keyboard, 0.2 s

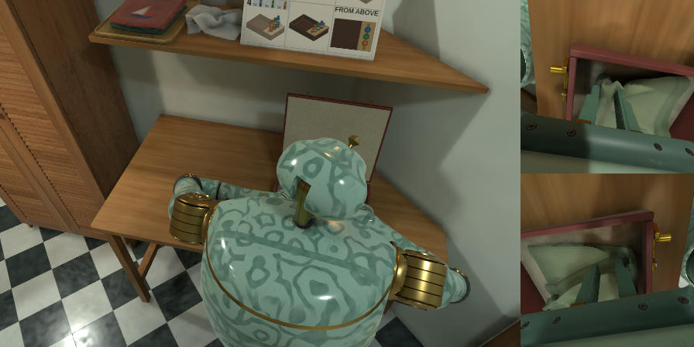R 327 1113 683, 5 97 24, -15 25 -96, 24. L 85 1112 730, 5 97 23, 22 -24 95, 24. Base. Camera 1184, 1 75 66, 100 -1 0

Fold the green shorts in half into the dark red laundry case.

R> x1 L> x1
